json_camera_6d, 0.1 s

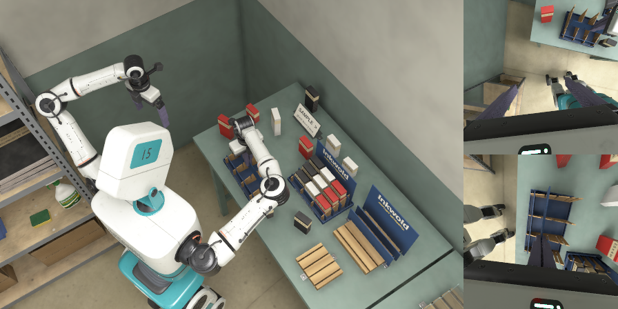R 68 31 1839, 8 53 84, 87 -45 20, 2. L -295 -147 1665, 8 53 84, 78 50 -39, 128. Base. Camera 1716, -8 -53 -84
{"right": {"position": [0.068, 0.031, 1.839], "rotation": [-0.487, -0.716, 0.500, 0.869, -0.451, 0.201], "gripper": 0.002}, "left": {"position": [-0.295, -0.147, 1.665], "rotation": [0.624, -0.688, 0.371, 0.777, 0.497, -0.386], "gripper": 0.128}, "base": [0.000, 0.000, 0.000]}

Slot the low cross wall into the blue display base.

{"right": {"position": [0.058, 0.027, 1.852], "rotation": [-0.483, -0.719, 0.499, 0.871, -0.449, 0.197], "gripper": 0.000}, "left": {"position": [-0.295, -0.147, 1.664], "rotation": [0.624, -0.688, 0.371, 0.777, 0.497, -0.387], "gripper": 0.128}, "base": [0.000, 0.000, 0.000]}
